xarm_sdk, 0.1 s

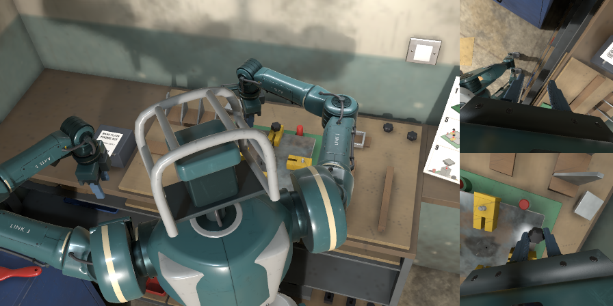R 590 -183 110, 9 6 -99, 100 -1 9, 29. L 366 265 221, 0 0 -100, 96 -27 0, 48. Base. Camera -535 24 1280, 65 -8 -76, -22 -97 -9
right.set_servo_cartesian([589.6, -182.8, 109.8, 174.9, -3.7, 90.0])
right.set_gripper_position(226)
left.set_servo_cartesian([365.6, 265.2, 221.2, -179.9, 0.2, 74.2])
left.set_gripper_position(370)
base.move(0.0, 0.0, 0.0)

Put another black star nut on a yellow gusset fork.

right.set_servo_cartesian([575.9, -171.0, 113.0, 174.4, -1.7, 109.8])
right.set_gripper_position(0)
left.set_servo_cartesian([365.4, 265.0, 221.5, -179.9, 0.2, 74.2])
base.move(0.0, 0.1, 0.0)
